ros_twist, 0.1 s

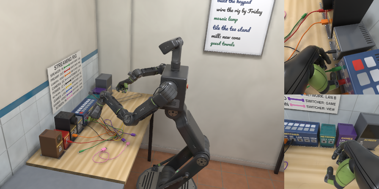R 472 -209 957, 13 46 -88, 95 -31 -2, 11, tips 17 28 106, 17 65 108, 7 43 74, -10 40 66, -21 39 59. L 623 113 868, 56 -26 -78, 6 -94 35, 12, tips 17 -29 106, 17 -68 108, 6 -44 75, -10 -40 67, -22 -39 60. Base. Camera -81 1621 1826, 18 -89 -42, -98 -21 4

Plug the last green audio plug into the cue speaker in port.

right_twist: {linear: {x: 0.000, y: 0.000, z: 0.000}, angular: {x: 0.00, y: 0.00, z: 0.00}}
right_gripper: {position: 0.011}
right_thumb: {thumb_x: 0.000, thumb_y: 0.000, thumb_z: 0.000}
right_index: {index_x: 0.000, index_y: 0.000, index_z: 0.000}
right_middle: {middle_x: 0.000, middle_y: 0.000, middle_z: 0.000}
right_ring: {ring_x: 0.000, ring_y: 0.000, ring_z: 0.000}
right_little: {little_x: 0.000, little_y: 0.000, little_z: 0.000}
left_twist: {linear: {x: -0.168, y: 0.000, z: 0.054}, angular: {x: 0.00, y: 0.00, z: 0.00}}
left_gripper: {position: 0.011}
left_thumb: {thumb_x: 0.000, thumb_y: 0.000, thumb_z: 0.000}
left_index: {index_x: 0.000, index_y: 0.000, index_z: 0.000}
left_middle: {middle_x: 0.000, middle_y: 0.000, middle_z: 0.000}
left_ring: {ring_x: 0.000, ring_y: 0.000, ring_z: 0.000}
left_little: {little_x: 0.000, little_y: 0.000, little_z: 0.000}
cmd_vel: {linear: {x: 0.000, y: 0.000}, angular: {z: 0.00}}
